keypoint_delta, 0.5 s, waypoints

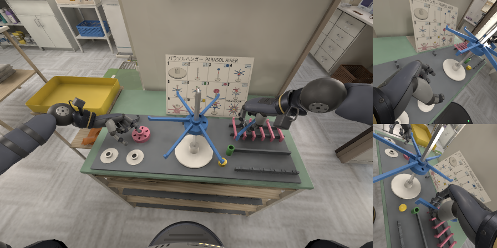R 204 407 319, 0 100 0, -65 0 76, 3, tips 15 37 124, 24 55 126, 7 55 125, -10 43 56, -22 42 51. L -209 483 335, 66 60 -44, -43 -18 -89, 38, tips 15 -10 124, 15 -83 126, 6 -44 74, -10 -40 66, -21 -39 60. Base. Head 0 51. Camera 627, 0 78 63, 100 0 0

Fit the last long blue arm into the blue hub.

R425454518488501501515500503t501514495i498491497m499494497r500500500l500500500 L500500500498500496502501504t500500500i500500500m501500500r500499499l500500500 B500500500
